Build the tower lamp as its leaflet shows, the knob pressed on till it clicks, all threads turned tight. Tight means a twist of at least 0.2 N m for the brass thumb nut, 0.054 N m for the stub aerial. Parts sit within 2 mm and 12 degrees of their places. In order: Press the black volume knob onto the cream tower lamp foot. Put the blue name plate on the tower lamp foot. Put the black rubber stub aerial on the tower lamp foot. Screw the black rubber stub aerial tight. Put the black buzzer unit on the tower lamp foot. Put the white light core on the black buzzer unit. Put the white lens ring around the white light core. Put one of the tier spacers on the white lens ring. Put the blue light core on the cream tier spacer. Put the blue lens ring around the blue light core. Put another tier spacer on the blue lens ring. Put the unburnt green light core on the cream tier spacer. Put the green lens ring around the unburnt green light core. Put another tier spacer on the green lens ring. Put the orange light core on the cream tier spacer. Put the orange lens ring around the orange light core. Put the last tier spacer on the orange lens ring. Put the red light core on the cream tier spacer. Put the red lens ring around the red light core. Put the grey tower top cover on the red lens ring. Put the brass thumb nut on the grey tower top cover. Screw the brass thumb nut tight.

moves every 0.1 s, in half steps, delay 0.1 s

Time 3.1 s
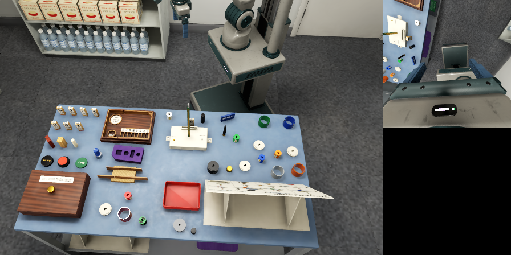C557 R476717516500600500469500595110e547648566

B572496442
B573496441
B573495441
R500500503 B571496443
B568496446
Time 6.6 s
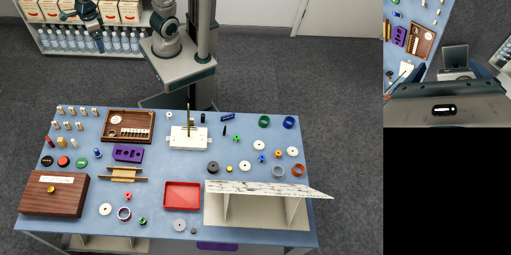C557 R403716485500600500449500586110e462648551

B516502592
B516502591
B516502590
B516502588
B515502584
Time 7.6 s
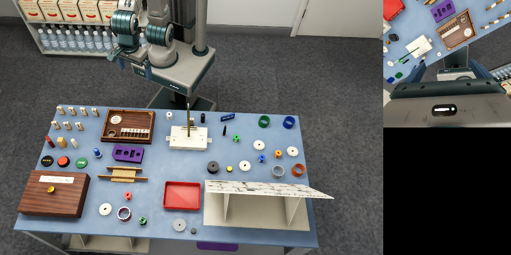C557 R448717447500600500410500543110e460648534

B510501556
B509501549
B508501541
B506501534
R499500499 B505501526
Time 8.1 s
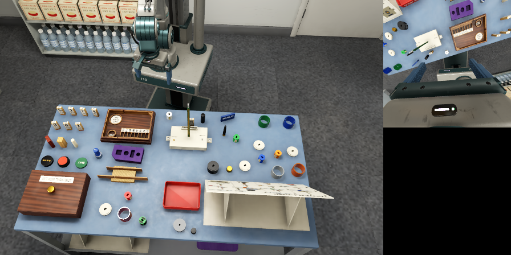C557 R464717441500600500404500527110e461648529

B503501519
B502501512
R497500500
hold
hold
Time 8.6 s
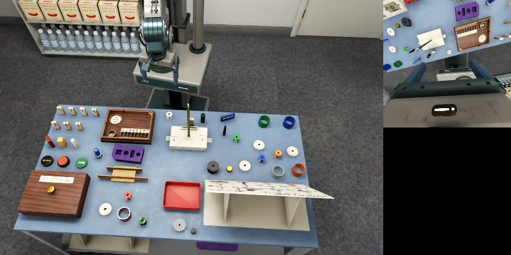C557 R467717440500600500403500524110e462648528

hold
R501506490499498501460 B500500500
R502514477497496500460
R504528453494492500460
R508540434490488502472
R511550416487484502500
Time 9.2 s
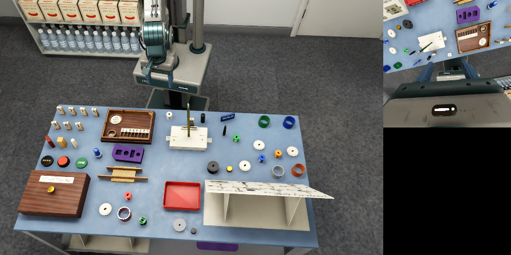C557 R468720434499600497402500520049e461648521

R512554406486482501500
R510558402486482501500
R510560402485482502500
R510558402483482501500
R510558402484480499500
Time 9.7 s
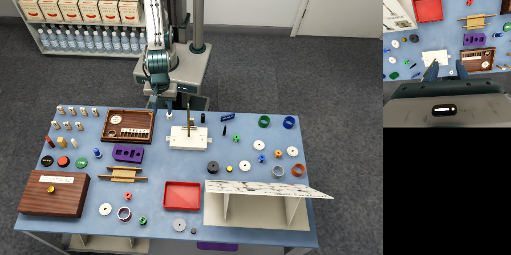C557 R470735410499599486400500504042e461652500

R509558400484480499500
R511558400484482499500
R511556400483482498500
R511558400483482498500
R510558402484482497500
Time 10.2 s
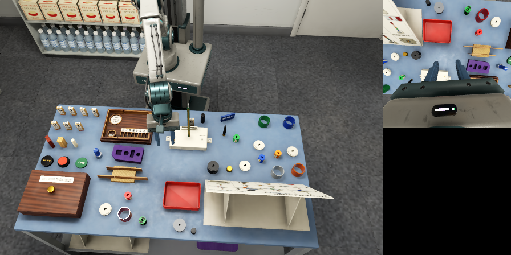C557 R473750384503596473401500488042e460662479

R511558400484482497500
R510556402484482497500
R510558402484482497500
R513558402486482495500
R516558401484480494500
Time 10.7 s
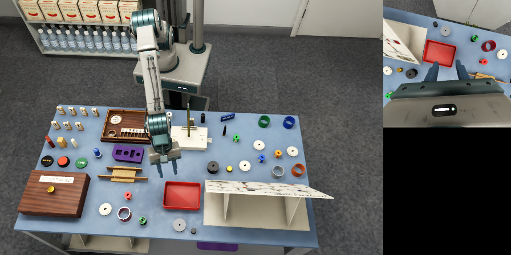C557 R475765359511592463404500472042e457679460

R524560404484480494500
R530560409484480494500
R540562413484480494500
R546562418484480494500
R558562426485482492500
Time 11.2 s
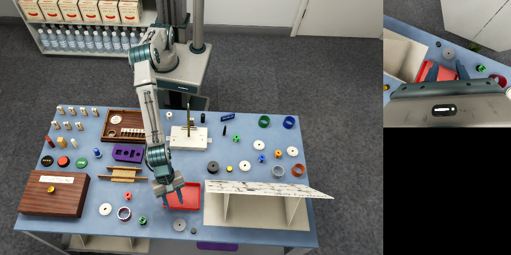C557 R483781336523586455410500455042e456705443

R563558436485482492500
R561550450487484491500
R552538463490486493500
R537526477493492496500
R526516486494496497500
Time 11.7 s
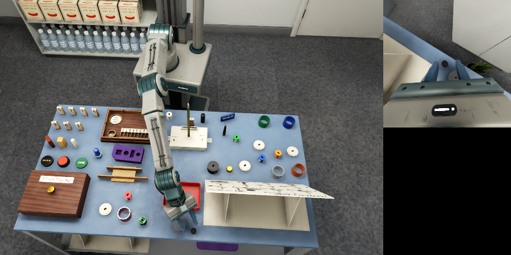C557 R497794323534580451418500443042e462729436

R512506495
R504500498499498499500
hold
hold
hold
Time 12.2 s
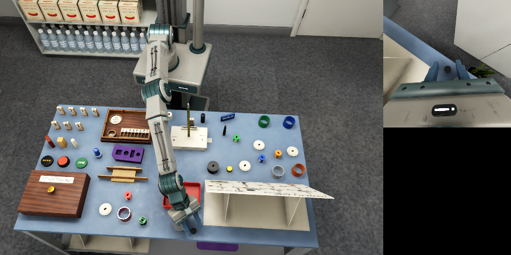C557 R499795321536579450419500442042e463731436

R499510501
R500524503
R499538504
R500544503
R499536501
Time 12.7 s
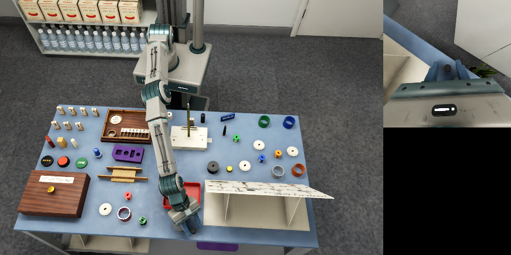C557 R499802322536579450419500442042e463734436

R500524500
R500512500
R500506500
R500502500
hold
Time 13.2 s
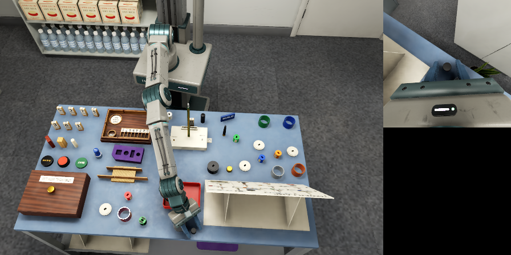C557 R499805322536579450419500442042e463737435

R499500501500500500460
R500500500500500500460
R500498500500500500473
R500500500
hold
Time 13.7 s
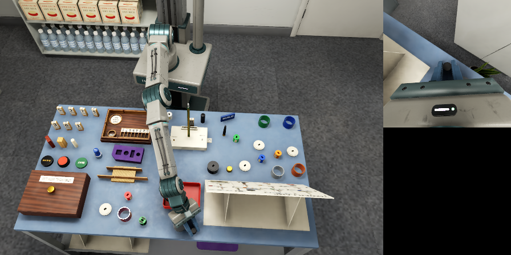C557 R499805322536579450419500442021e463737435

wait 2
R500486500
R499472501500502500500
R495450509500506500500
R490436520500510500500
R481430539500520500500
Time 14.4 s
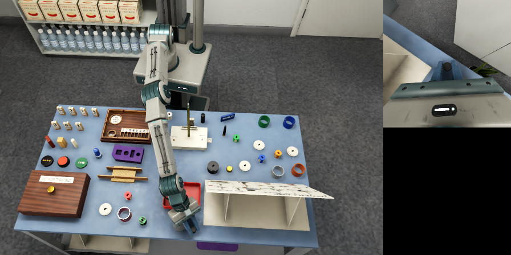C557 R499799323534579449417500444021e461725437

R473436557500528500500
R468438568501534501500
R466438571501538501500
R469442574501540501500
R473450575501538501500
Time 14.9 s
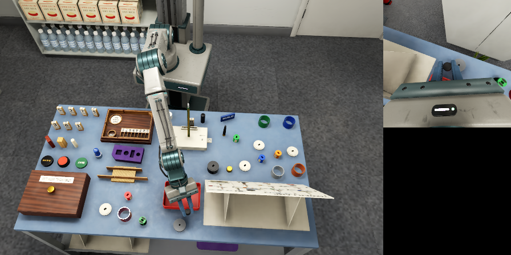C557 R492782338519578441405500469021e465691450

R480460576501538501500
R486470579501540501500
R495482581501540501500
R503490583501538501500
R509502586501538501500
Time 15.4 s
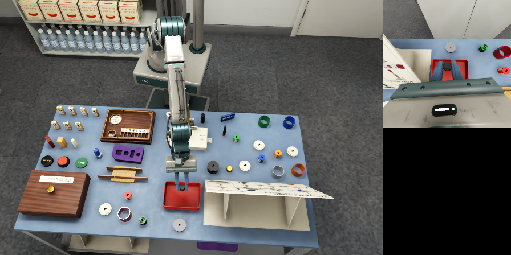C557 R488774359498579438400500503021e487675468

R516512587501540501500
R525522589501540501500
R529530590501540501500
R532532593500538503500
R532534593500538503500
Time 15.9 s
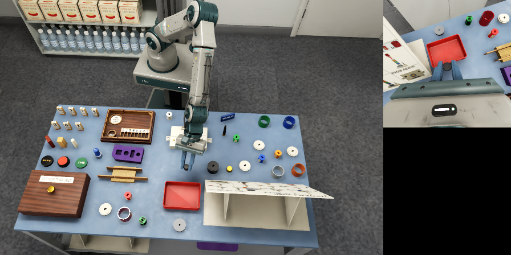C557 R493778381478579443407501537021e515678486

R534534594500538503500
R533534592501540501500
R533534592501538501500
R531534592501538501500
R528532586499534501500
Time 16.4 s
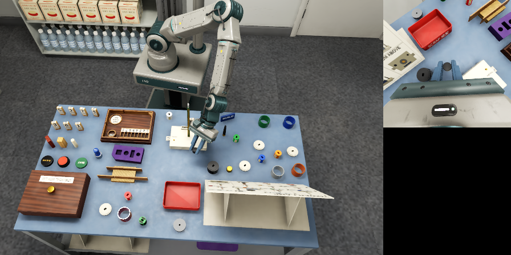C557 R501786405460579454425500566021e536691506

R525526574500530500500
R520522558501524501500
R514516545501520501500
R510512531500514500500
R505506518
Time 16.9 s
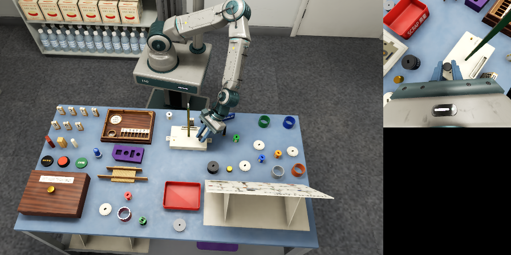C557 R507792421450579464442500581021e544698517

R502504510501504499500
hold
hold
hold
hold
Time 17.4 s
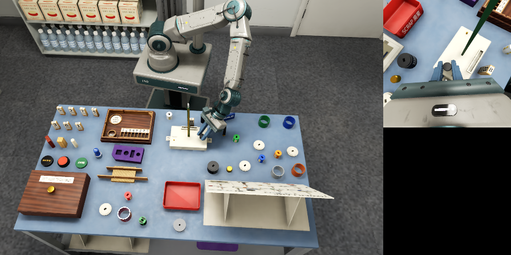C557 R507793423449579466444500583021e544698517

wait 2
R500506500
R503512500
R503514500
R501514499
R500512500
R500512500
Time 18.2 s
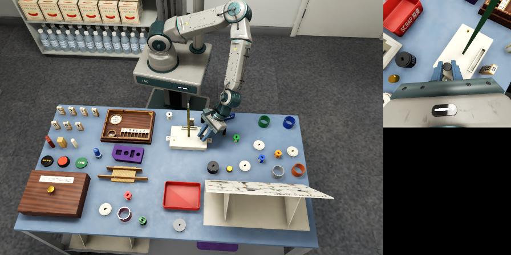C557 R508796423449579465444500583021e545701516

hold
hold
hold
R500502500
R500508500
R500512500499500501500
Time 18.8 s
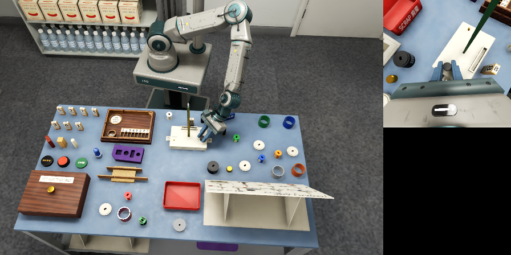C557 R508797423450579466444500583021e545701516

R500512500
R500516500
R500518500
R500518500
hold
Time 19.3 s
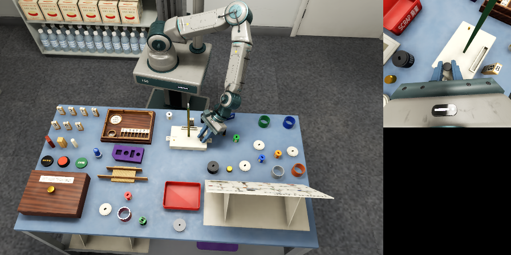C557 R508798423448578465444501583021e546703516

R500512500
R500504500
R500500500
R500494500
hold
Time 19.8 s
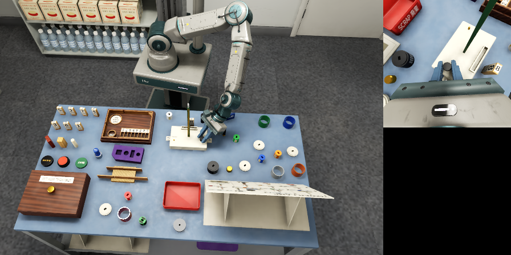C557 R508798423449578465444500583021e546702516

hold
R500494500500500500513
hold
hold
hold
